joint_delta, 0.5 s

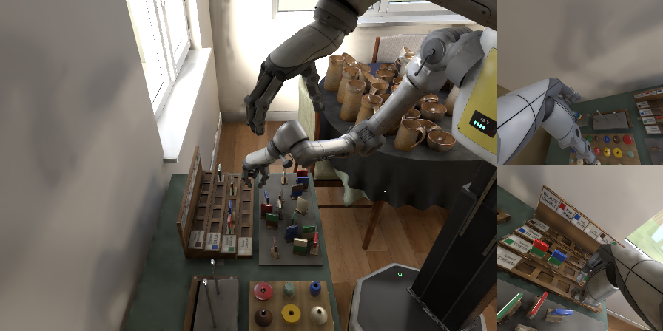R joints 5 22 -6 110 -4 -84 44, 563 -418 122, 3 -3 -100, 84 -54 4, 7, tips 16 34 134, 17 67 136, 7 47 80, -11 43 71. L joints 114 31 -72 71 -100 87 -115, 647 -88 599, 0 0 -100, -100 0 0, 104, tips 9 10 133, 25 -112 135, 6 -113 135, -11 -113 131. Torso joints 865. Base. Camera 898 335 888, -30 -71 -64, -91 41 -3

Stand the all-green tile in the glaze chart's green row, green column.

R454401380555315409638501t500500500i500500500m500500500r500500500 L500498499499499499500500 B500500500
